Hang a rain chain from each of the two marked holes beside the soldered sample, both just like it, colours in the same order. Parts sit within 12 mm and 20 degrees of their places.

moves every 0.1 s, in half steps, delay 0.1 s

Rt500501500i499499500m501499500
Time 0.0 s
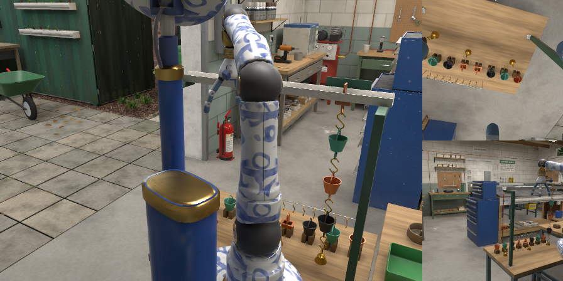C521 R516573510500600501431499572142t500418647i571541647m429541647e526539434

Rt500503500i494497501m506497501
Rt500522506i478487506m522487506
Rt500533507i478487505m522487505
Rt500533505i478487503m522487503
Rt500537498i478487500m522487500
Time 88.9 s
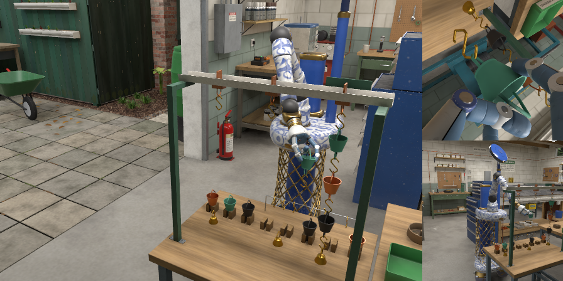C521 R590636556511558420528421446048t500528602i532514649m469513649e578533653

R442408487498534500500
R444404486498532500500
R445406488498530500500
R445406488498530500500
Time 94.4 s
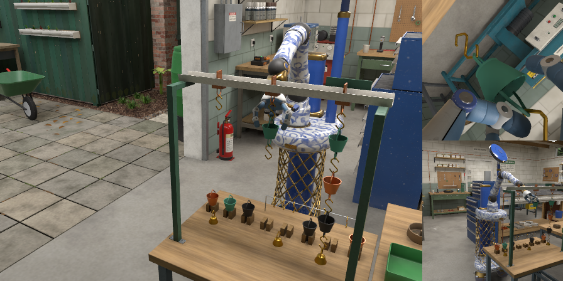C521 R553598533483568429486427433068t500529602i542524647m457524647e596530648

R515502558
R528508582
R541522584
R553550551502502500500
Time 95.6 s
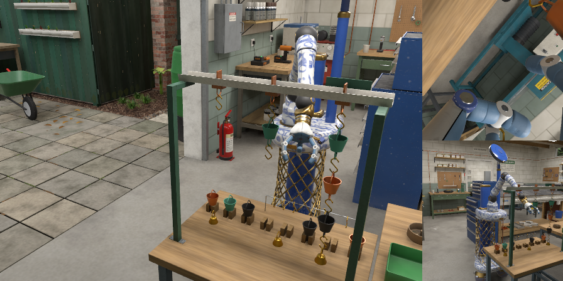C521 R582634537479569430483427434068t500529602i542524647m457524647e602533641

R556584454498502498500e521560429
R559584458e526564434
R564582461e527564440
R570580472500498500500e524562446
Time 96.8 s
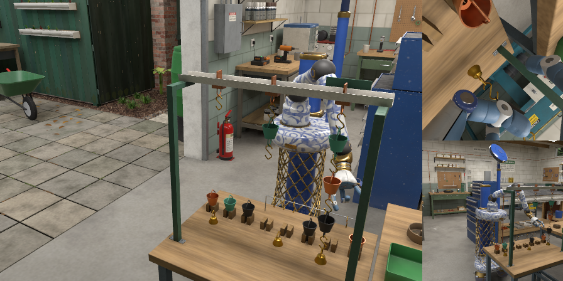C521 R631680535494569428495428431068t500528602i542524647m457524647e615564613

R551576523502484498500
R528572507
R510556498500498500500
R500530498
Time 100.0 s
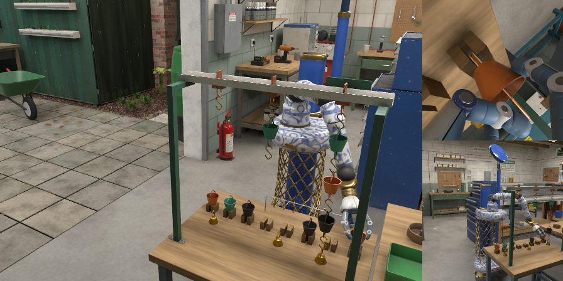C521 R641704530501569428501428431048t500529602i532513649m469514648e618587605

R496448521498468502500
R497462525498464502500
R495466525498462502500
R497468527498462502500
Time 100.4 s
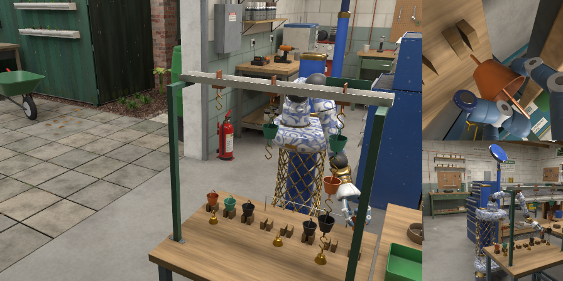C521 R640692535515569429518427434048t500528602i532513649m469514648e607576607

R497468527496464503500
R497470527496464503500
R497474527498462502500
R499478529498462502500
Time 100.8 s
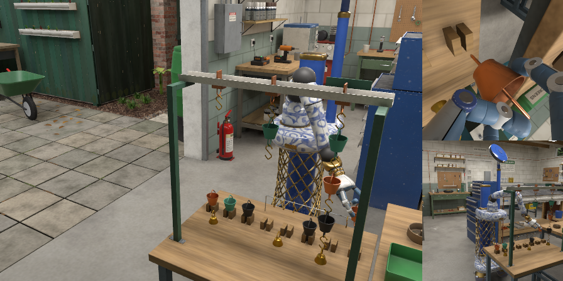C521 R640685541532568434537427443048t500528602i532513649m469514648e594571611

R501482528498464502500
R502486530499464504500
R502490532499462504500
R505494534499462504500
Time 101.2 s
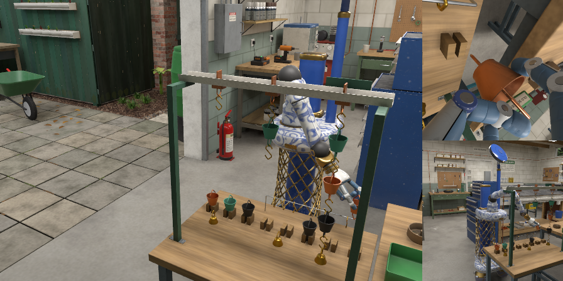C521 R641681548547569444553428455048t500528602i532513649m469514648e580571615

R505498534497464507500
R507498533497464507500
R507498535499464506500
R507496533499464506500
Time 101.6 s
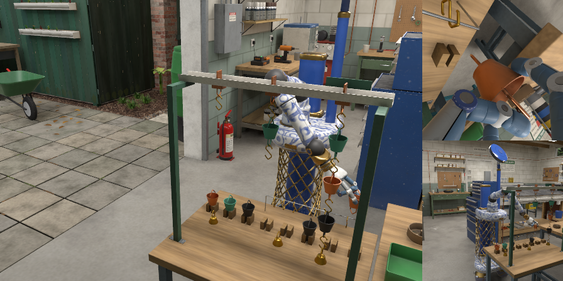C521 R643681555557571457567430473048t500528603i532513649m469514648e566576620

R506496531499464504500
R506496531497464505500
R507496533497464505500
R509502535499464506500
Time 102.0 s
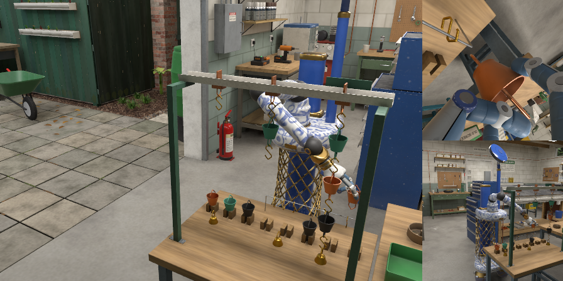C521 R644680563562573472574434493048t500529602i532513649m469514648e553590626

R506526529499470506500
R504550522499476504500
R504556511500486502500
R501548504
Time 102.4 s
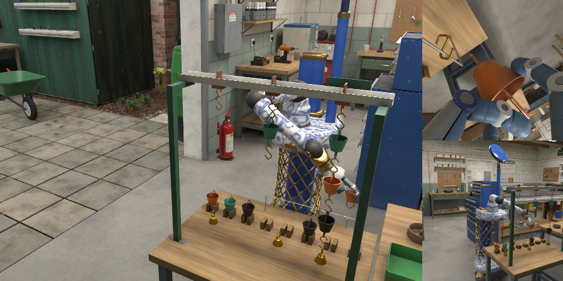C521 R645685569564575485577437511048t500528603i532513649m469514648e551600627

R500528500
hold
hold
hold
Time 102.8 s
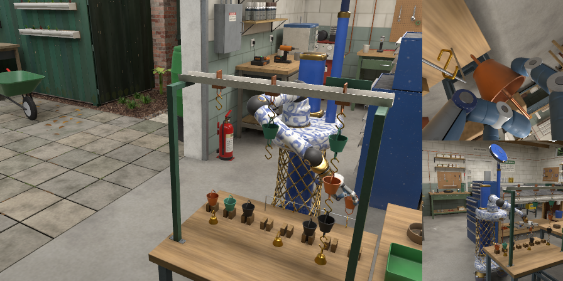C521 R645692570564576487577437513048t500529602i532513649m469514648e552606626

R496506489500494500500
R491512475500490502500
R488512472e509534494
R489508476
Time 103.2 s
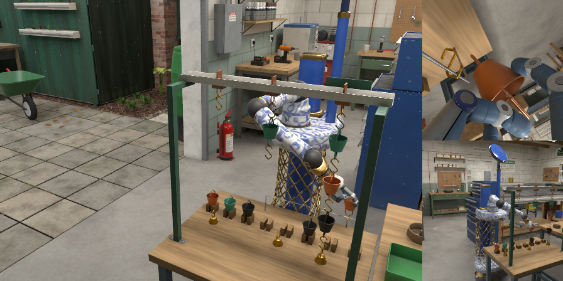C521 R644693567564576490576437516048t500528602i532513649m469514648e552609626

R488502482500500500500
R491496485
R494486491
R499476494
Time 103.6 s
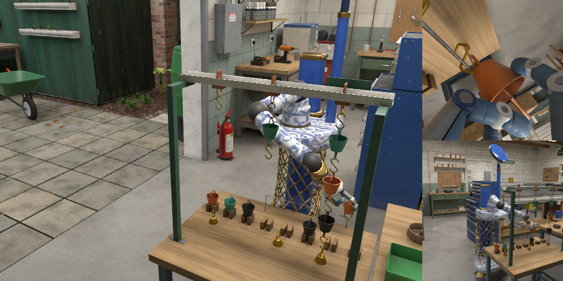C521 R642694563564576490576438516048t500528602i532513649m469514648e553613625

R499470496
R497470496
R494472491
R491474485
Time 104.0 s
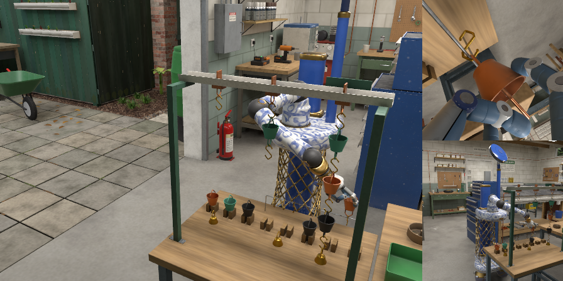C521 R641689562564576490577438516048t500528602i532513649m469514648e552609625

R488472480
R488464480
R486444480500504500500
R481430485500508498500e486464513
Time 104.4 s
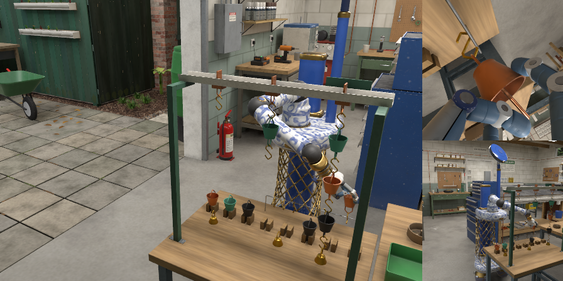C521 R639682558564576490577438516048t500528603i532513649m469514648e552606625

R468440492497518496500e473466528
R455458497497530494500
R451470499497536493500
R451476499497536493500
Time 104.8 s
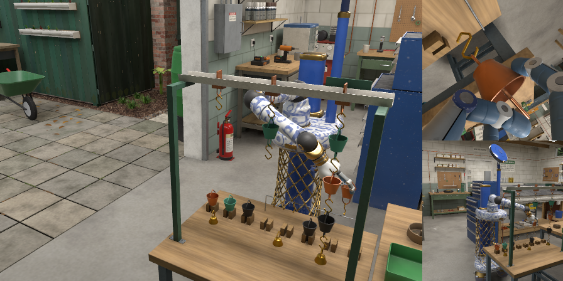C521 R633670556564575480577436506048t500529602i532513649m469514648e547598631

R451476499495536493500
R449476500495536493500
R451476499497534493500
R453478499497534493500
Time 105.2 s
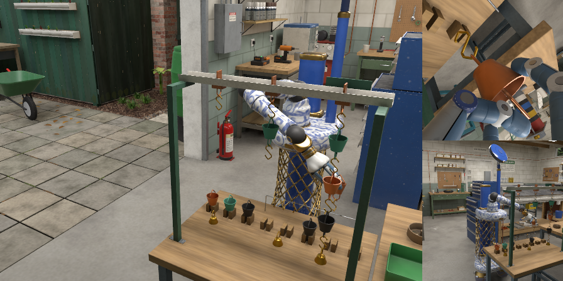C521 R622664555559570461572432488048t500528603i532513649m469514648e541587641

R453478501497536494500
R451476501497536494500
R451476499497536494500
R449476498497536494500
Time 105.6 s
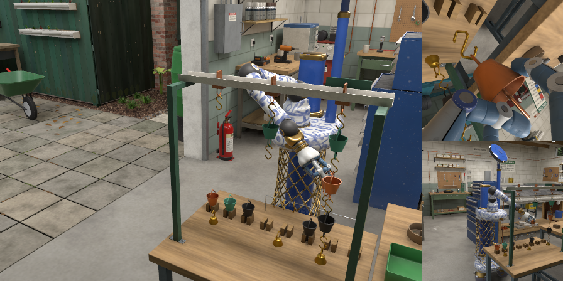C521 R611660554550566445563428471048t500529602i532513649m469514648e543572646

R445472499497536494500
R440470497495536495500
R432466497495536497500
R428464496497536496500
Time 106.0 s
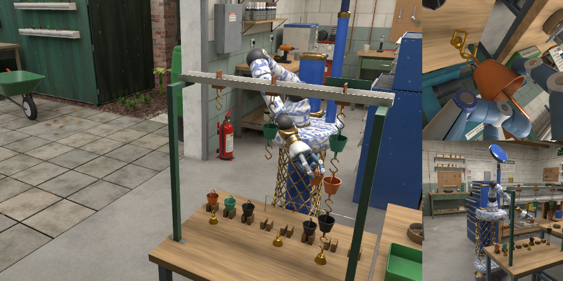C521 R599654553536563431550424458048t500528602i532513649m469514648e552556648

R422460495497536496500
R417456492498536498500
R411454493498536500500
R409452493498534500500
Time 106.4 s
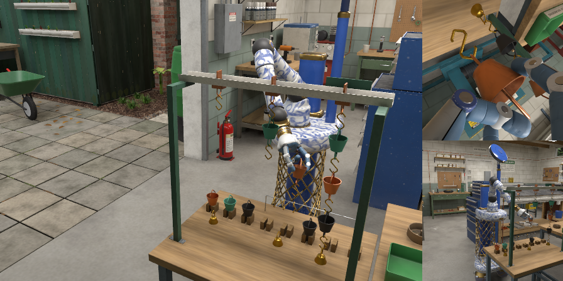C521 R581645552518560422535422448048t500528602i532513649m469514648e559546653

R409452493498534500500
R415454492498532500500
R431464493498524500500
R452474495498518500500
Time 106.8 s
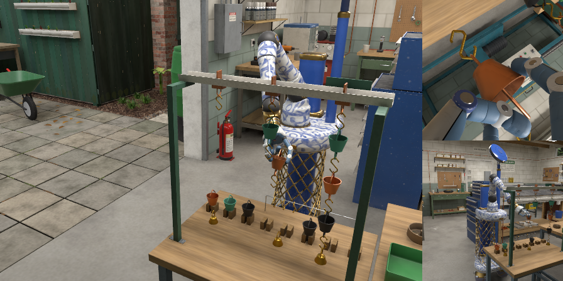C521 R561635550498559419521422442048t500528602i532513649m469514648e565539657

R473486499
R494494499
hold
hold
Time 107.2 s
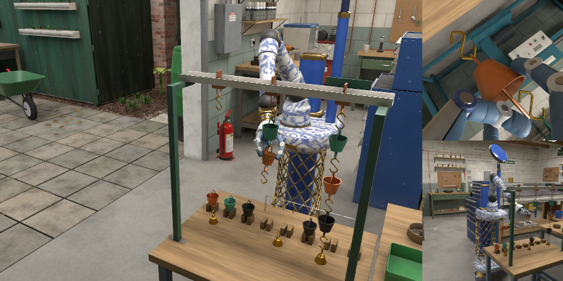C521 R554631549492559419517421441048t500528603i532513649m470514648e566538657

R502500500500502500500
hold
R497500494504500501500
R486498482514502499500
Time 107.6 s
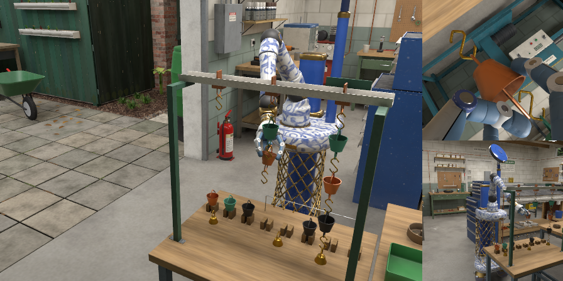C521 R555632549491559419516421441048t500529602i532513649m470514648e567537657

R477496468522504498500
R471494457524504497500
R468492453522504498500
R469494455516502497500
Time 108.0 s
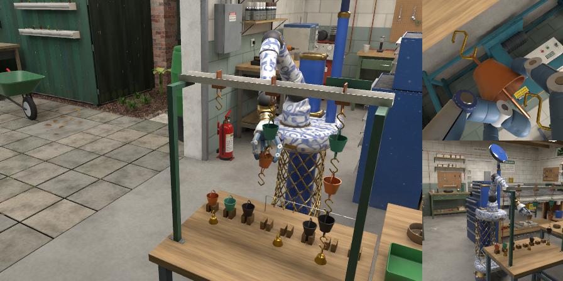C521 R550631543491569428514430430048t500528603i532513649m470514648e568539652

R481494463509502496500
R495494476
R509494484
R512498489498500498500
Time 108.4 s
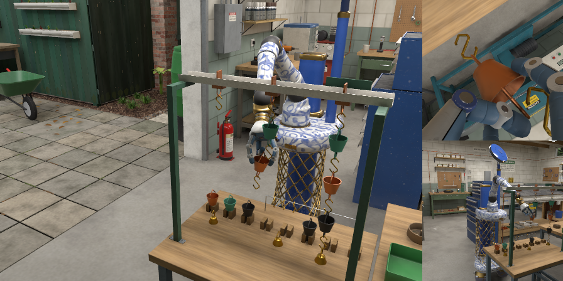C521 R546631535492575435512436424048t500529602i532513649m470514648e566544646

R513506491495498493500
R513514493491498487500
R515520493489498484500
R513524493488498482500
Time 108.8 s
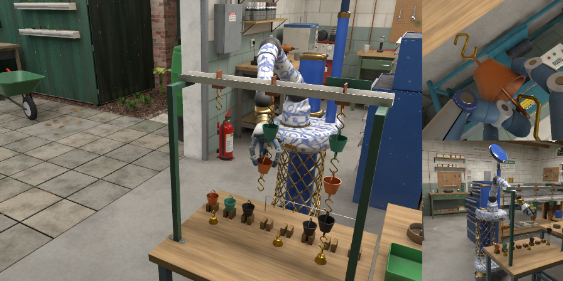C521 R549632533496573432509433427048t500528602i532513649m469514648e564546646

R507518495491498485500
hold
R502500500
hold
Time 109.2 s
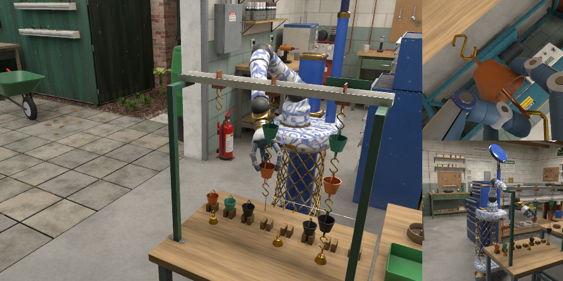C521 R551635532503569428503428431048t500528602i532513649m469514648e557552647

hold
hold
hold
Ri509505500m491505500
Ri517510500m483510500
